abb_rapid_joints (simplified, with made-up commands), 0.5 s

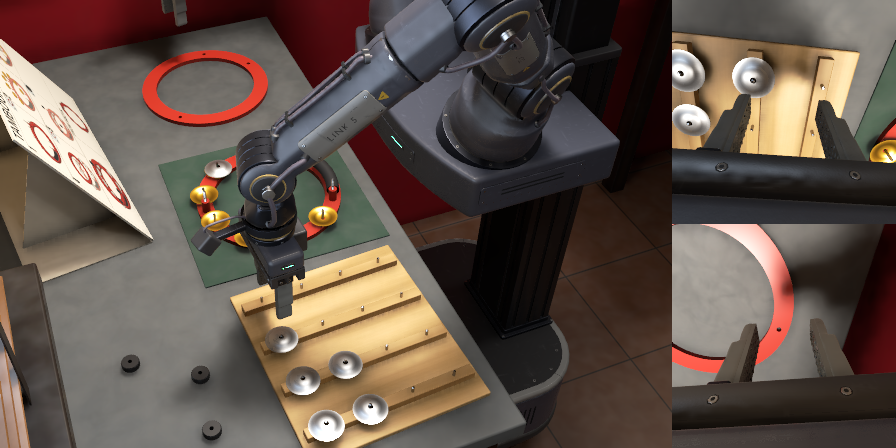R joints 20 27 -7 99 -21 47 -24, 430 -401 911, 0 0 -100, 21 -98 0, 44. L joints 20 36 12 99 -37 48 18, 472 302 882, 0 0 -100, 7 -100 0, 56. Torso joints 529. Camera 681 1041 1766, -27 -66 -70, -93 37 0
T_ROB_R: MoveAbsJ [19.6,26.6,-6.6,99.2,-20.8,47.2,-24.4], v10, fine, tool0;
T_ROB_R: g_MoveTo 44.2;
T_ROB_L: MoveAbsJ [20.3,35.7,11.6,98.9,-36.6,47.9,18.3], v10, fine, tool0;
T_ROB_L: g_MoveTo 56.4;
Set_torso [528.6];

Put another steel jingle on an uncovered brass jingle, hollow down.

T_ROB_L: MoveAbsJ [25.6,38.1,12.3,96.4,-38.1,46.8,13.8], v100, fine, tool0;
